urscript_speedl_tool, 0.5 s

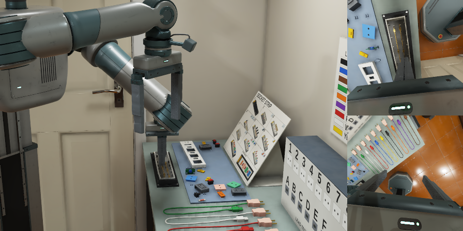R -36 369 1145, 0 100 0, -62 0 -79, 128. L -43 763 1831, 0 100 0, -99 0 -11, 0. Base. Camera 803, 0 30 96, 100 -1 0

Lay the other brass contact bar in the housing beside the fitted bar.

speedl(in_tool([0.000, 0.000, 0.000, 0.00, 0.00, 0.00]), a=5) # right
rq_move(0) # right
speedl(in_tool([-0.001, 0.000, 0.009, 0.00, 0.00, 0.00]), a=5) # left
rq_move(254) # left
set_base([0.000, 0.000, 0.000])
